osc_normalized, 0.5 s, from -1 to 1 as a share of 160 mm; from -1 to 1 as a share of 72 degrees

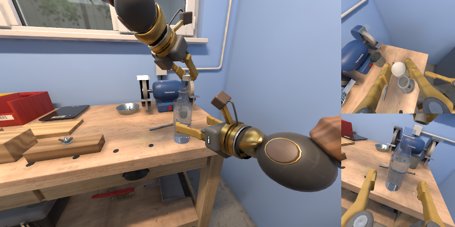R 465 145 108, 54 81 -21, 83 -55 0, 97. L 527 208 245, 79 -16 -59, -20 -98 0, 32. Camera 169 49 271, 78 49 -39, 53 -85 -1

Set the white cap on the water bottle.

[0.002, 0.021, -0.026, -0.001, 0.003, -0.013, -0.94, -0.035, 0.007, -0.006, -0.002, -0.002, 0.019, 0.70]
